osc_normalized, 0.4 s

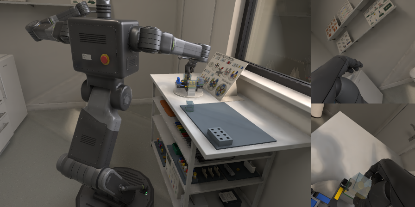R 650 -242 928, 1 0 -100, 88 47 1, 22, tips 15 21 124, 15 70 124, 7 45 63, -10 42 56, -22 42 51. L 375 502 1272, 33 47 -82, -47 -67 -57, 96, tips 15 12 123, 21 -106 124, 4 -106 125, -13 -107 122, -28 -104 102. Base. Camera -824 -607 1367, 84 35 -41, 40 -91 4

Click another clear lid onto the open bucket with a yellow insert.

[0.014, 0.000, 0.066, 0.001, 0.003, 0.000, 0.47, -0.010, -0.145, 0.031, -0.017, 0.118, 0.027, 0.000, 0.000, 0.000, 0.001, -0.006, 0.001, 0.000, 0.000, 0.000, 0.014, -0.002, -0.003, 0.001, 0.003, 0.000, -1.00, 0.000, 0.000, 0.000, 0.000, 0.000, 0.000, 0.000, 0.000, 0.000, 0.000, 0.000, 0.000, 0.000, 0.000, 0.000, 0.000, 0.000, 0.000]
